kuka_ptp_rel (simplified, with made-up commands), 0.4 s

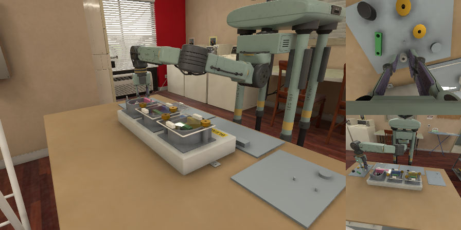R joints 0 105 88 92 75 91 18, 593 -394 29, 0 0 -100, -94 34 0, 27. Torso joints 589. Base. Camera 1073 500 309, -56 -75 -34, -79 61 -3

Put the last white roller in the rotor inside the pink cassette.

PTP_REL {A1 0.01, A2 0.04, A3 -0.04, A4 -0.07, A5 -0.05, A6 0.06, A7 0.01}
GRIP(9.3)
